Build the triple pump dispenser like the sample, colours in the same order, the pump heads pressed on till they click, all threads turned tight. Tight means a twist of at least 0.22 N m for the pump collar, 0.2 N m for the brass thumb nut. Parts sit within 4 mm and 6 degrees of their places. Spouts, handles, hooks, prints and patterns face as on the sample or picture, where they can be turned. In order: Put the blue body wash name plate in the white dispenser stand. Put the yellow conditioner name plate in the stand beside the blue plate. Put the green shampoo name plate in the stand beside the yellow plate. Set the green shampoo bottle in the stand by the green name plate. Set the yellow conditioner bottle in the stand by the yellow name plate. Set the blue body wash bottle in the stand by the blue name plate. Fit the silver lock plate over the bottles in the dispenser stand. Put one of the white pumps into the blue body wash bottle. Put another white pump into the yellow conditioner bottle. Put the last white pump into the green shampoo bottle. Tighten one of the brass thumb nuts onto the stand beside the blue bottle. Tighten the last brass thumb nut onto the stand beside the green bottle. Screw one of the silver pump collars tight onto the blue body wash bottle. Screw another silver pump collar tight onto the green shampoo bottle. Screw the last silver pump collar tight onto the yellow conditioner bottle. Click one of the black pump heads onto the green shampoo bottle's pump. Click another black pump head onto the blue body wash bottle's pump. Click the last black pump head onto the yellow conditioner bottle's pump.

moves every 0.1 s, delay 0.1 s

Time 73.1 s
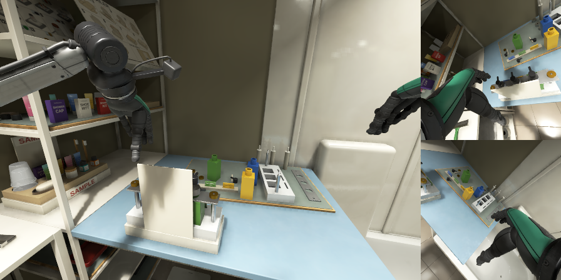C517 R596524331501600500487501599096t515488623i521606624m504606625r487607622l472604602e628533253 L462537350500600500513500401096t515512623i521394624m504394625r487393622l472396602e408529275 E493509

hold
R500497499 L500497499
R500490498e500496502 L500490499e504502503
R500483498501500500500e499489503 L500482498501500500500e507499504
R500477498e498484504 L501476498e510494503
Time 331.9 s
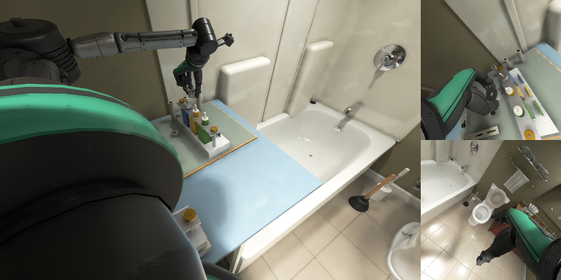C543 R650515218500600499575501566096t515488623i521606624m504606625r487607622l472604602e606531155 L485578393500600502565502424028t515476624i524433625m506433625r489457556l478458551e427527331 E550542

L526524485500488499500e535464510
L522527487500491500500
L511524494500496500500
L502515499
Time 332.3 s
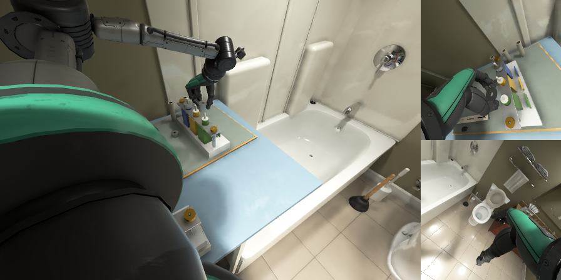C543 R650515218500600499575501566096t515488623i521606624m504606625r487607622l472604602e605531155 L495588388499600502575502434028t515476624i524433625m506433625r489457556l478458551e439516336 E550542

hold
hold
hold
L501501500499500502500
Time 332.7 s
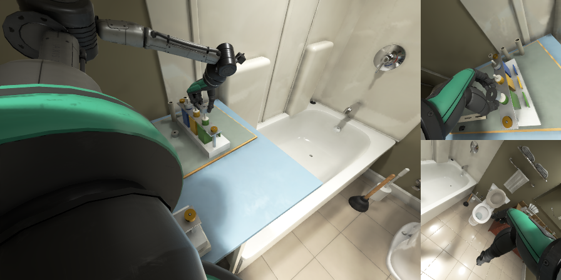C543 R650515218500600499575501566096t515488623i521606624m504606625r487607622l472604602e606531155 L495590388500600502575501434028t515476624i524433625m506433625r489457556l478458551e441516336 E550542

L501503501498500503500
L501506501498500502500
L500508501
L500510500
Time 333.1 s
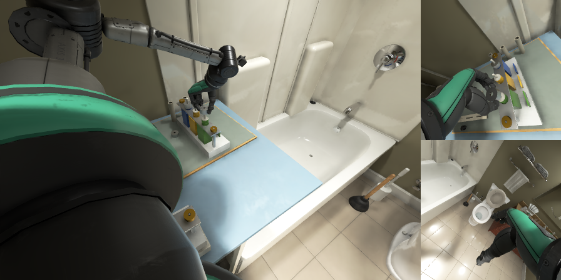C543 R650515218500600499575501566096t515488623i521606624m504606625r487607622l472604602e605531155 L495592388497600500575502434028t515476624i524433625m506433625r489457556l478458551e443515337 E550542

L500510500
L500508500
L500506500
L500506500
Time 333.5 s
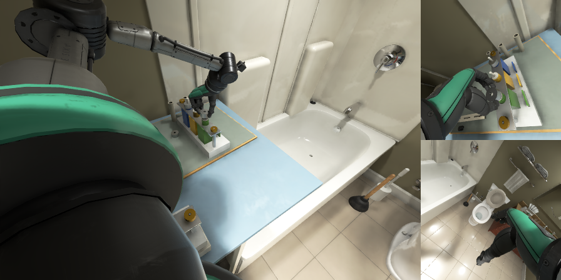C543 R650515218500600499575501566096t515488623i521606624m504606625r487607622l472604602e606531155 L495596388497600500575502434028t515476624i524433625m506433625r489457556l478458551e444516338 E550542

L499505500
hold
L500501499
hold
